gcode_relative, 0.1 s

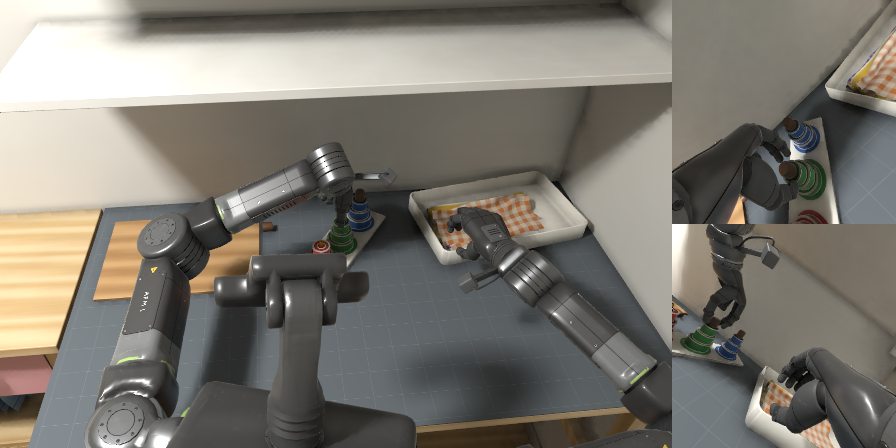R 626 -198 107, 54 30 -79, 69 38 61, 30, tips 15 24 124, 21 69 125, 4 69 125, -13 70 122, -28 72 109. L 668 43 94, 0 0 -100, -99 -12 0, 34, tips 15 -22 124, 23 -72 125, 6 -71 125, -10 -40 63, -21 -39 57. Base. Camera -198 -105 855, 73 14 -67, 19 -98 1

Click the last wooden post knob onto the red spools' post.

T1 G91 G1 X0.0 Y0.0 Z0.0 A0.0 B0.0 C0.0 S30.2
T2 G91 G1 X0.0 Y-0.1 Z1.0 A0.0 B0.0 C0.0 S34.4
T2 M100 (little) -0.5 -0.1 1.5
